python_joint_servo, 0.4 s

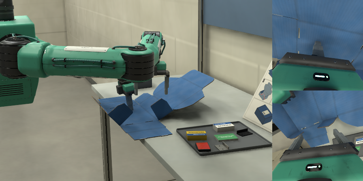R joints 87 31 -86 97 90 -92 -12, 586 -101 134, -3 3 -100, 98 -20 -4, 110. L joints 57 27 -68 106 56 -100 71, 550 81 16, 13 1 -99, 3 -100 0, 0. Torso joints 634. Base. Camera 35 -1687 602, 28 92 -27, 95 -30 -3
right.servo_j([1.518, 0.537, -1.503, 1.701, 1.567, -1.604, -0.207])
right.gripper.move(0.110)
left.servo_j([1.002, 0.475, -1.193, 1.850, 0.979, -1.745, 1.238])
left.gripper.move(0.000)
torso.move(0.634)
base.move(0.000, 0.000, 0.000)

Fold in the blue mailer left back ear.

right.servo_j([1.491, 0.484, -1.509, 1.577, 1.616, -1.641, -0.436])
left.servo_j([0.992, 0.476, -1.202, 1.842, 0.974, -1.736, 1.233])
